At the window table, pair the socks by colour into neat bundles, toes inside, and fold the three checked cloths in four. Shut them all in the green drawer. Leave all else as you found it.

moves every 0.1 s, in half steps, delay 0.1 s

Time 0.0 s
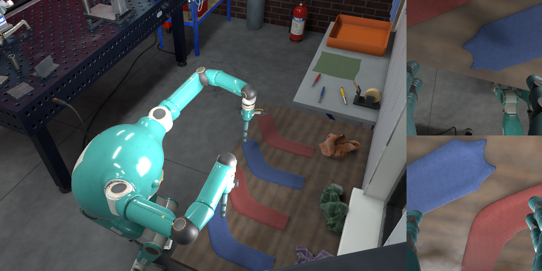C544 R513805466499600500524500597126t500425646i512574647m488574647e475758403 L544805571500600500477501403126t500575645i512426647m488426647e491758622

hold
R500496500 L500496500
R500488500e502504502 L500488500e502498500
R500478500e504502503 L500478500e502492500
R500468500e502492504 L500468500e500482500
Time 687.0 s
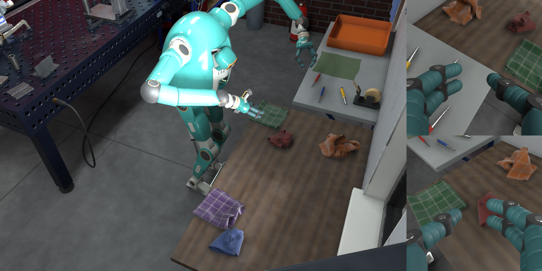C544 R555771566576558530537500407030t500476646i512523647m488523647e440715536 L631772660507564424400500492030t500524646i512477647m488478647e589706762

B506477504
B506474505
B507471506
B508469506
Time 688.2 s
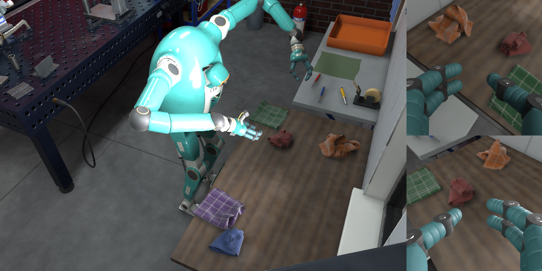C544 R547771530574558535542500409030t500476646i512523647m488523647e434715493 L619772629511564424401500486030t500524646i512477647m488478647e571706728

B510460507
B510461507
B509461508
B509462508
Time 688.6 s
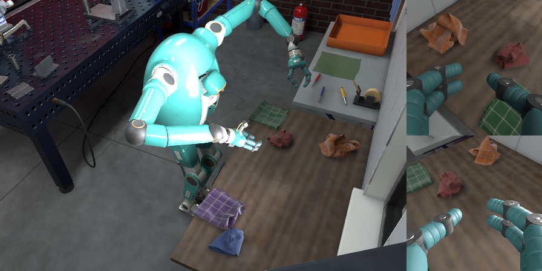C544 R545771514573557536544500410030t500476646i512523647m488523647e433715475 L614772614513564424401500484030t500524646i512477647m488478647e564706713

B509463507
B509464507
B509465507
B509466507
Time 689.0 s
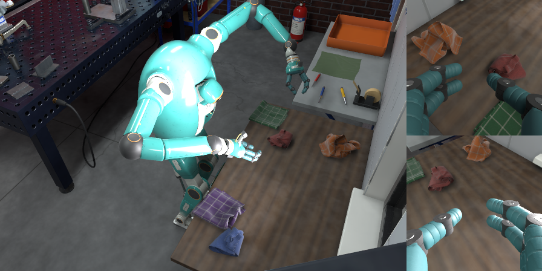C544 R543771500573557538546500411030t500476646i512523647m488523647e431715458 L609772601514564425402500482030t500524646i512477647m488478647e557706699

B508468506
B507470506
B507472505
B507474505
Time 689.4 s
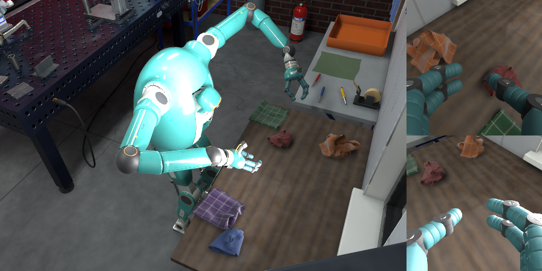C544 R541771487572557539548500412030t500476646i512523647m488523647e431715443 L606772590516564425402500480030t500524646i512477647m488478647e552706686

B506476505
B505479504
B504482503
B504485503
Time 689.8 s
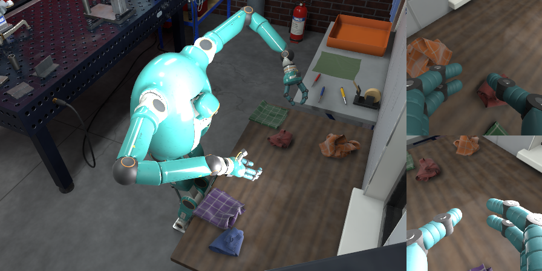C544 R540771477571557540549500413030t500476646i512523647m488523647e431715432 L603772581517564425402500478030t500524646i512477647m488478647e548706677

B503487503
B502490502
B502493501
B501496501
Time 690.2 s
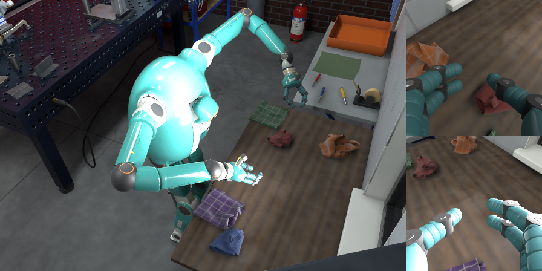C544 R540771472571557541550500413030t500476646i512523647m488523647e430715426 L602772576517564425403500478030t500524646i512477647m488478647e546706672

hold
hold
hold
hold
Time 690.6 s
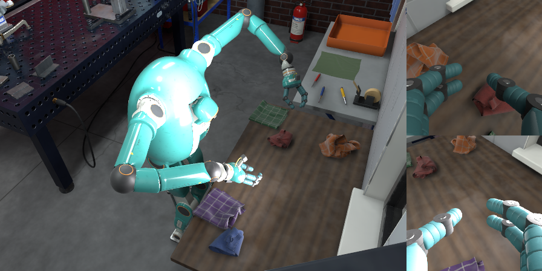C544 R540771472571557541550500414030t500476646i512523647m488523647e430715425 L602772576518564425403500477030t500524646i512477647m488478647e546706671

hold
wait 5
L512510503497500499500
L526522508495500498500m500499500
L539534512493500499500
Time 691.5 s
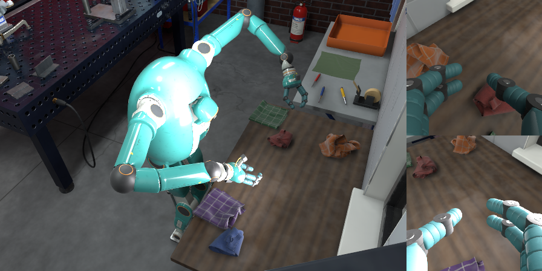C544 R539771472571557541550500414030t500476646i512523647m488523647e430715425 L603773576518564425403500477030t500524646i512477647m488478647e546707671

L549542514490500498500e516554492
L553548514488500497500e513572494
L554548516488498497500i500499500e510580493
L554546516489498496500e508584489
